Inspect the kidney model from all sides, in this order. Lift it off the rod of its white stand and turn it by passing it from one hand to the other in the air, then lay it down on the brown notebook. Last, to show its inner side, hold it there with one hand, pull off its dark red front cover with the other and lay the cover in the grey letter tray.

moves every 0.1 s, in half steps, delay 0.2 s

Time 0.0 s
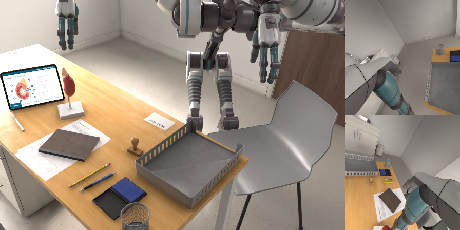C534 R410610535500600499507499400119t521486652i530630654m506630655e432540669 L577609484501600500494500600119t522514652i530370654m506370654e680587546

hold
R500518488500506500500t500503501i500497501m500496500
R498544469500518500500t500507501i500493501m500493500
R496570451500528500500t500510501i500490501m500490500
R495586441500532500500t500511500i500489500m500489500
R495588441500532502500t500510500i500490500m500489500
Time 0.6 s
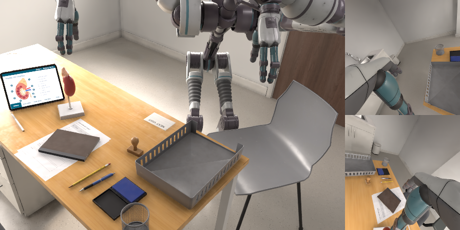C534 R410617530501600499496499400109t521493653i530622655m506624654e435535662 L577609484501600500494500600119t522514652i530370654m506370654e680587546

R495580447500532502500t500510500i500490500m500489500
R496574451498530502500t500511500i500490500m500489500
R492574451498528500500t500511500i500489500m500489500
R492554465498518500500t500512500i500489500m500489500
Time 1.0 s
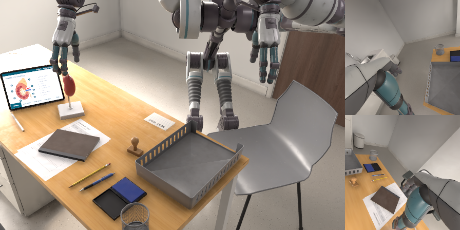C534 R408636517501600500471500404079t522508653i530607655m506608654e445524637 L577609484501600500494500600119t522514652i530370654m506370654e680587546

Rt500511500i500489500m500489500
Rt500510500i500496500m500495500
Rt500502500i500495500m500495500 L499496506
R502498500t500502500m500496500
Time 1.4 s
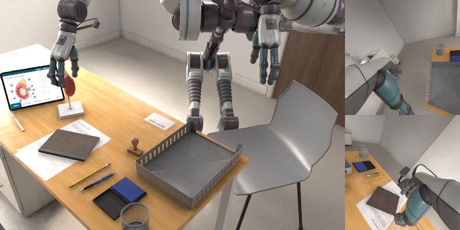C534 R407641514501600499466500406056t521521653i530597655m506597655e449522626 L577609484501600500494500600119t522514652i530370654m506370654e680587546

Rt500498500i500499500m500499500
Rt500507499i500495499m500498499
Rt500501500i500499500m500499500
Rt500501500i500498500m500499500
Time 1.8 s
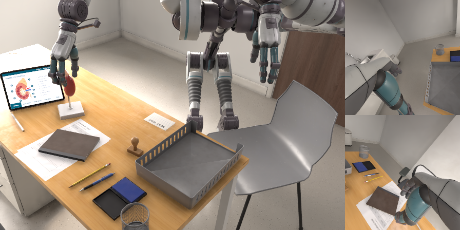C534 R408642514501600499466500406050t522523653i530593654m506594654e449522625 L577610484501600500494500600119t522514652i530370654m506370654e680587546

R502500498498498500500t500499500i500501500
R503504490496498498500
R504506484494496497500e488510500 L500500498
R505508480492496497500e484512498
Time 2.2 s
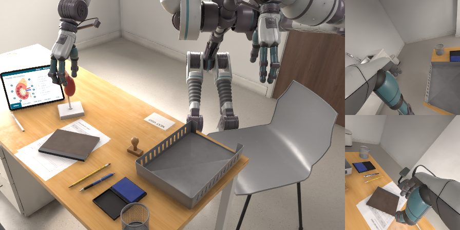C534 R408642513502600498467498406050t522523653i530593654m506594654e447523626 L577609484501600500494500600119t522514652i530370654m506370654e680587546

R509508477490494497500
R509508473488494496500
R510510467486494496500
R511510463486494496500e466530502
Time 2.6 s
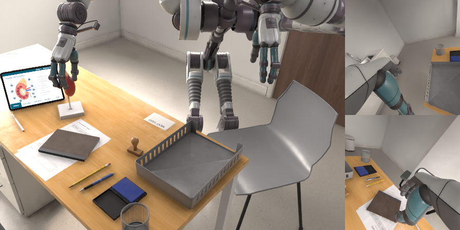C534 R410643507504599491471492405050t522523653i530593654m506594654e443527627 L577609484501600500494500600119t522514652i530370654m506370654e680587546

R511510459484492496500e461536503
R512508457480492495500e457542507
R512508455478494495500e451548508
R510508455478496497500e448554510
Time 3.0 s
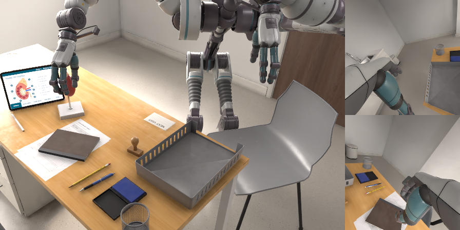C534 R412645499507598481475483405050t522523653i530593654m506594654e435534627 L577609484501600500494500600119t522514652i530370654m506370654e680587546

R508506451478498497500
R508508451478498497500
R506506450478500497500
R502506452478502497500
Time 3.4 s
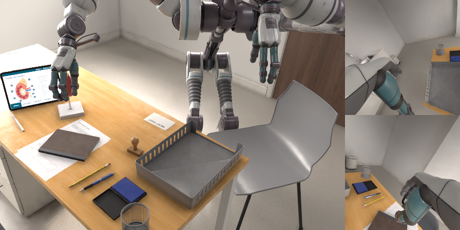C534 R414646489510594467477470408050t522523653i530593654m506594654e425545628 L577609484501600500494500600119t522514652i530370654m506370654e680587546

R500506454478504497500e445582507
R498508455480506497500e445590507
R495512457482508498500e449594506
R493516459484510498500e455592502
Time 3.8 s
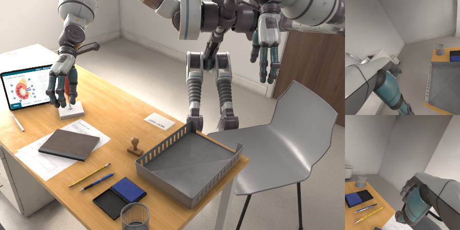C534 R415646478511588454473458413050t522523653i530593654m506594654e414560628 L577609484501600500494500600119t522514652i530370654m506370654e680587546

R495516461484510498500e458598501
R494518465488512496500e462600501
R494526471492512497500e466602498
R493530473495512495500e470604496
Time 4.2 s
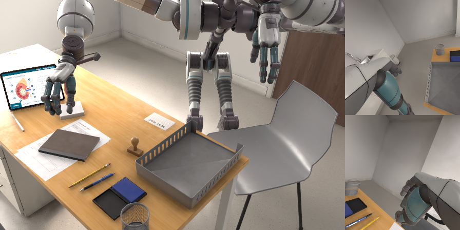C534 R413649470508583445466450420050t522523653i530593654m506594654e406579628 L577609484501600500494500600119t522514652i530370654m506370654e680587546

R495534475497512496500e476600495
R499536478501510494500e481602492
R502542482505510493500e485604494
R504544486507510491500e489602493
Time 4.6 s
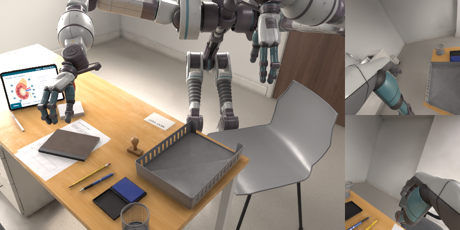C534 R412657464507582444457451424050t522523653i530593654m506594654e401599626 L577609484501600500494500600119t522514652i530370654m506370654e680587546

R505552491510512487500e496594487 Le500500500
R502558496514516482500e500590488
R499568510523520481500e504584486
R490544517526520489500e503556490
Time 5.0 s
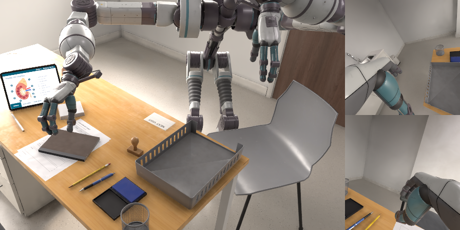C534 R413668464511586449447462424050t522523653i530593654m506594654e400620624 L577610484501600500494500600119t522514652i530370654m506370654e680587546

R486532530529516498500e503540492
R485526538530512504500e503534494
R484510534529510508500e505528493
R485510538527508509500e505528493
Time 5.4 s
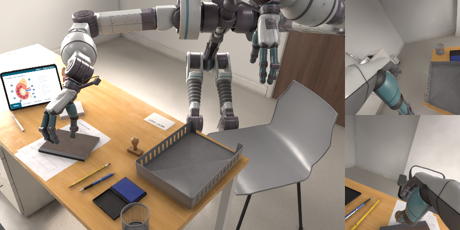C534 R410675469509593465437478425050t522523653i530593654m506594654e401629622 L577609484501600500494500600119t522514652i530370654m506370654e680587546

R487508539525506509500e502522498
R489510539525504507500e502520496
R491504535524502505500e502516496
R494500531520502505500e502516498
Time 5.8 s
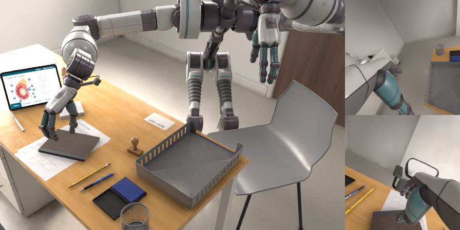C534 R407678479502599484434490425050t522523653i530593654m506594654e401633622 L577609484501600500494500600119t522514652i530370654m506370654e680587546

R494502530518502502500e502516498
R497500526516502502500e502512496
R497500520514500502500e502510496
R500502516510500501500e502512498
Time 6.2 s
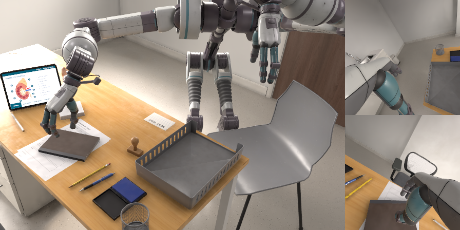C534 R406678485500600496434497425050t522523653i530593654m506594654e402636621 L577609484501600500494500600119t522514652i530370654m506370654e680587546

R499502510506500501500e502510496
R499500506
R500500502502500500500
hold
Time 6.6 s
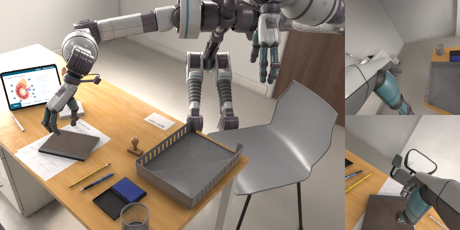C534 R406678487500600500434500425050t522523653i530593654m506594654e402637621 L577609484501600500494500600119t522514652i530370654m506370654e680587546

R500500500
hold
R506506503500504500500
R521526507500512500500
R537544509500518500500
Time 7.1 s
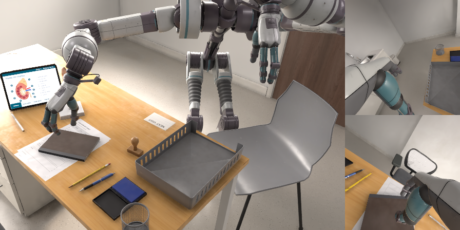C534 R406678487500600500434500425050t522523653i530593654m506594654e402638621 L577609484501600500494500600119t522514652i530370654m506370654e680587546

R541556509500518500500
R533554506500516500500
R524550505500512500500
R514540504500508502500
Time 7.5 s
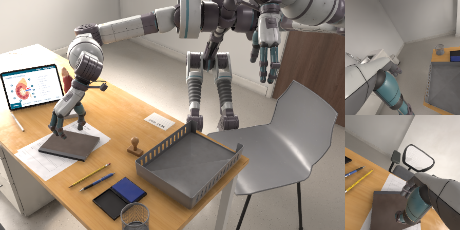C534 R413687489500600500425500433050t522523653i530593654m506594654e404646619 L577609484501600500494500600119t522514652i530370654m506370654e680587546

R508536503
R506528501
R502522500
R502516500500502500500
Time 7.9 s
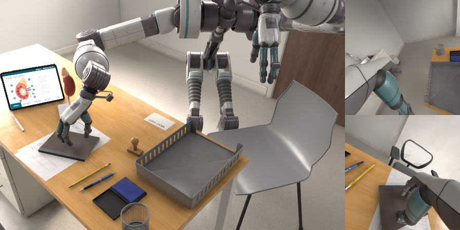C534 R415696490500600500422499437050t522523653i530593654m506594654e405650619 L577609484501600500494500600119t522514652i530370654m506370654e680587546

hold
R500516500t500500501
hold
hold
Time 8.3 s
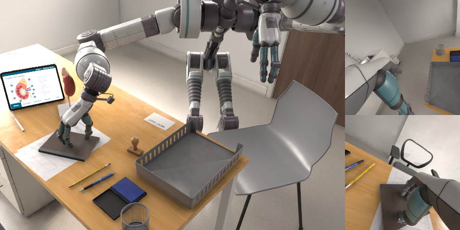C534 R416696490500600499422499438050t521523653i530593654m506594654e406651619 L577609484501600500494500600119t522514652i530370654m506370654e680587546

R500522500
R502528500
R512528504
R523528509t501499500
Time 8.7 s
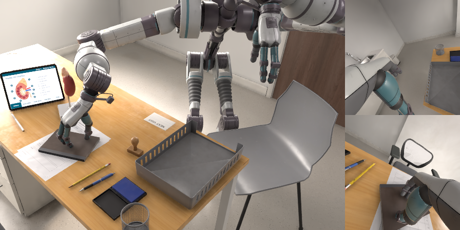C534 R416696490500600499422500438049t520524653i530594654m506594654e406651618 L577609484501600500494500600119t522514652i530370654m506370654e680587546

R539528513t502497501
R550528516502498500500t503493501i501497500
R562528520t503491502i501495500e502510502
R572528523t503489502
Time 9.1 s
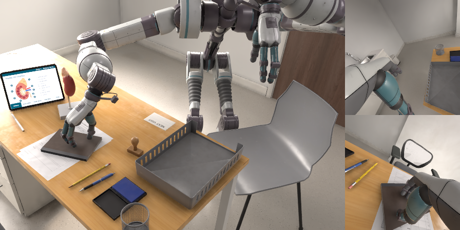C534 R422696492500600499422499438045t520529652i530596655m506594654e406652619 L577609484501600500494500600119t522514652i530370654m506370654e680587546

R577528526t503488502i500495500
R577528526t504487502i500496500
R569528525t504486502
R562528522t503485502
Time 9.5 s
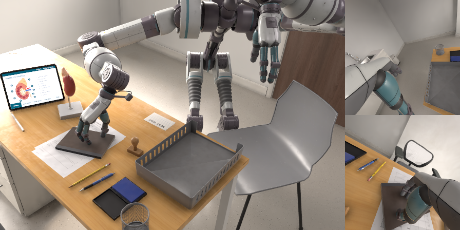C534 R438696497500600499422499438044t521528653i530593655m506594654e407654618 L577609484501600500494500600119t522514652i530370654m506370654e680587546

R552528517t503485501i499498500
R541528513t502484501
R525528509
Rt501487501
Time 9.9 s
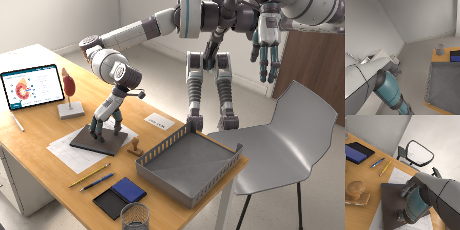C534 R446696500500600499422499438050t523522653i529592655m506594654e408658616 L577609484501600500494500600119t522514652i530370654m506370654e680587546

Ri500499500
Rt499495500
Rt498506500i501496500m500499500
Rt499513499i501493499m500497500 Lt500499500i500501500m500501500
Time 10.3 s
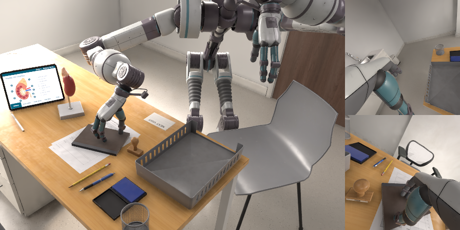C534 R447696500500600499422500438057t523516654i529593655m506594654e409659616 L577609484501600500494500600119t522514652i530370654m506370654e680587546

R504516502t499512499i501495499m500498500 L479508505495502505500t500496501i500504501m500504500
R502498500t499506499i500500499m500502500 L452516516490504513500t500493501i500507501m500508500
R498470498t499498500i500507500m500506500e497486492 L426524529486506518500t500491501i500509501m500510500
R498440500t499494500i500508501m500506500e496476487 L415526536483508524500i500510500m500511500
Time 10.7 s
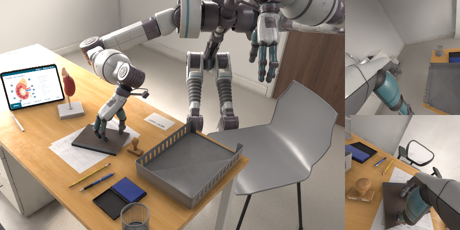C534 R447696501501600500422500438046t522524653i530590654m506592654e409659616 L573610486496600497495503600115t522510653i530375655m506374654e680589545

R498412502m500504500e494470483 L412526541481508526500t500495500i500504500m500505500
R499398504e494472481 L412526543480508528500t500496500i500503500m500505500
R489396509e491464489 L408530541481508526500t500498500i500499500m500501500
R478402517500498500500e485450506 L408530539481508526500t500493501i500506500m500503500
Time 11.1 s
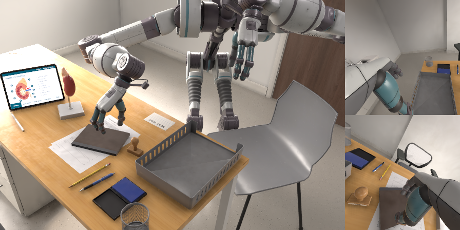C534 R447680501500600500422499437059t521518653i530598655m506598654e408654613 L554615493479596484499516599098t522502653i530383655m506383654e677595542

R466418526500496498500e476432531 L417526536483506524500t500498500i500501500
R464438532500496498500e476434543 L431522532487506521500t500497500
R464452532500494500500e487474541 L442520527488506519500t500490500i500505500m500504500
R459454535500494500500e504536529 L438522526486506518500t499500500i500501500m500501500
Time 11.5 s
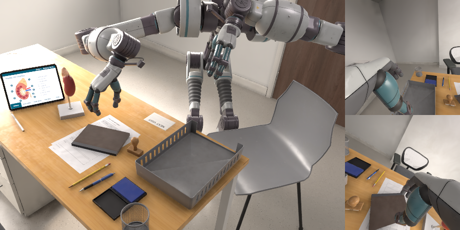C534 R440662507500600499424500435059t521518653i530598655m506598654e403642618 L535620501461588474500529596091t522497654i530385655m506386654e670603537

R446452546502494500500e513570528 L426528531485506522500m500499500
R435446554502494500500 L413530535483508524500
R430444560502492500500e507542537 L408532539481508526500e438562478
R432440560500492500500e498510548 L408530539481508526500e432564479
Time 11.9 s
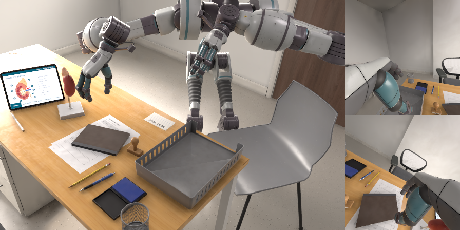C534 R429651516500600499427500432059t521518653i530598655m506598654e405652625 L518625507447578466499540592090t521497654i530387655m506386654e661612533

R432440560500492502500e491488553 L408532539481508526500t500501500e425570484
R432440558502492502500e495492542 L407536536481508526500e425576486
R432440558502492500500e497494536 L407538534481508526500e422576492
R430444558502492500500e498500530 L408542525481506524500e422574496
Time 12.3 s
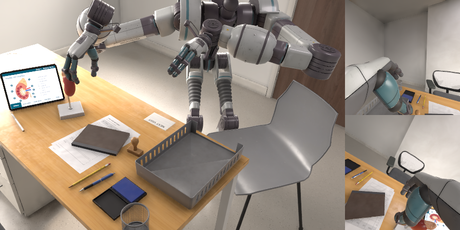C534 R417640527500600499431499428059t521518653i530598655m506598654e404654634 L501630514433563461497550586091t521498654i530386655m506386654e647626529

R428448561502492500500e498496534 L412550513485506520500e423570502
R428468561502494500500e501504542 L419554500490504513500e433562504
R430498562500496502500e507516553 L435552488495502507500e447546505
R436526556500498502500e516536550 L452546482498500504500e461534505
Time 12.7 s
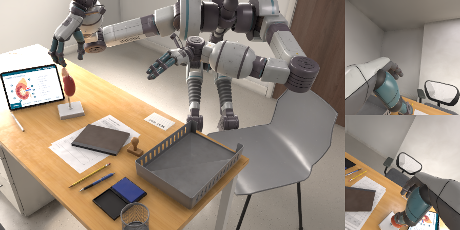C534 R402630539501600499435500424059t521518653i530598655m506598654e404654642 L482639517424549458493558581092t521498654i530386655m506386654e631639529

R448538544e516534550 L464538481498500502500e473524505
R466534528502500500500e510516546 L475524487e481514504
R484520514e502500529 L491512493
hold
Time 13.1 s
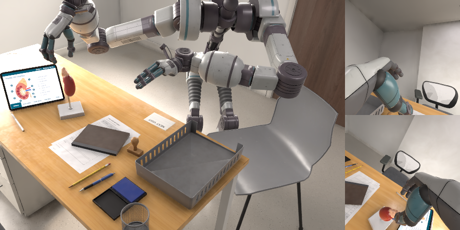C534 R391637549500600500436500423059t521518653i530598655m506598654e407660653 L473646514423547457492559580092t521498654i530386655m506386654e624645530

hold
hold
hold
hold
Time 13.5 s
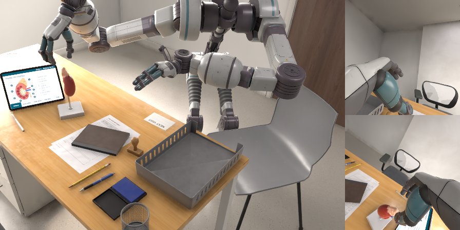C534 R391637549500600500436500423059t521518653i530598655m506598654e407659654 L474647514423547457492559580092t521498654i530386655m506386654e624645530

L500500500
R502500498
hold
hold
hold
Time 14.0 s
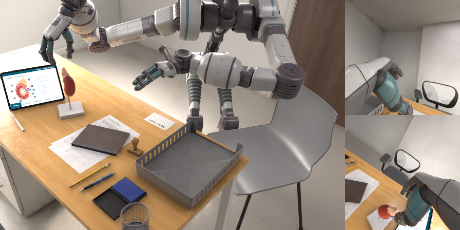C534 R391637549500600500436500423059t521518653i530598655m506598654e407659654 L474647514423547457492559580092t521498654i530386655m506386654e624645530

R502520502t500505500i500496500m500497500
R506542503498502502500t500504500i500498500m500499500
R505560505498504502500t500512499i500493499m500497499
R505562505498504500500t500501500i500498500m500498500
R504558502498502500500t500503500i500496500
